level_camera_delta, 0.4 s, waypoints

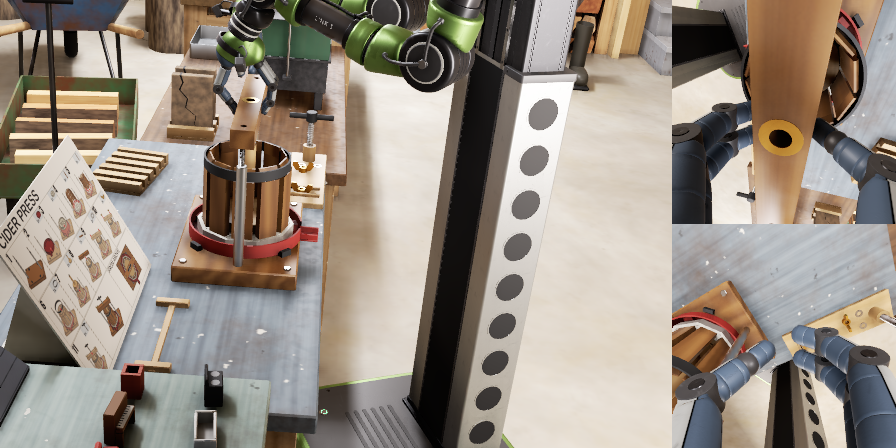R -151 606 1956, 0 100 0, 38 0 93, 14, tips 0 -16 145, 12 15 147, -12 15 147. L -116 595 1684, 19 98 10, -98 19 2, 38, tips 0 29 145, 12 -27 146, -12 -27 146. Base. Camera 905, 4 44 90, 100 -8 0

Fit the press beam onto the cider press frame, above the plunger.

R500500500500500500499t500500500i500500500m500500500 L500527500501500500485t500471489i500523491m500523493 B500500500
